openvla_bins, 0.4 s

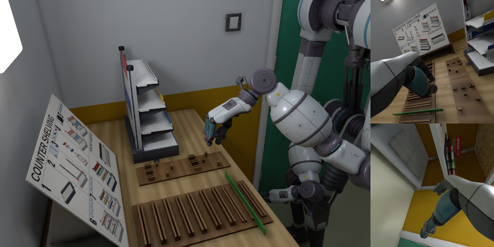R 459 397 1479, 1 31 95, -100 -1 2, 119, tips 21 -14 152, 30 130 154, 6 130 154. L 101 59 971, -17 85 50, 85 -13 51, 3, tips 21 -41 153, 24 -75 155, 9 -54 93. Base. Camera 1534, -3 -88 -48

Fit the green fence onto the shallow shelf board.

128 128 128 128 128 128 255 128 128 128 128 128 128 128 128 128 162 184 96 138 132 121 6 128 128 128 128 128 128 128 128 128 128 128 128
